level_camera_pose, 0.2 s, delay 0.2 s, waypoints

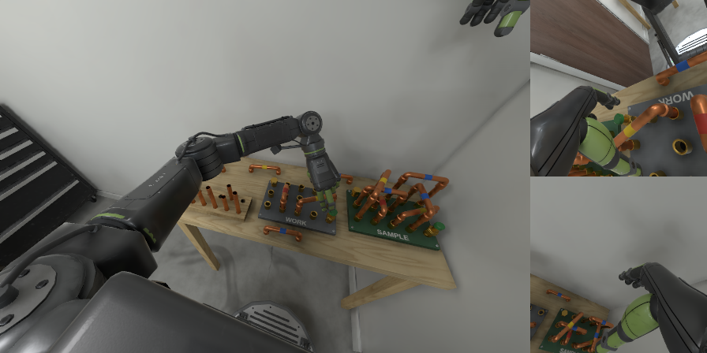R 341 38 361, 0 100 -1, 36 0 93, 96, tips 15 -12 123, 21 106 124, 4 106 125, -13 107 122, -28 104 102. L 174 456 342, 27 96 7, -20 -2 98, 96, tips 16 11 123, 23 -101 126, 6 -102 125, -10 -40 66, -22 -39 59. Base. Camera 560, 0 74 68, 100 0 0
R585510340500600499536500593096t500500500i500500500m500500500r500500500l500500500 L543614335527596507480498598096t500500500i500500500m500500500r500500500l500500500 B500500500

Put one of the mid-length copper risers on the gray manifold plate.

L543613336527596507480498598096t500499501i501499499m500498500r500499499l501500499
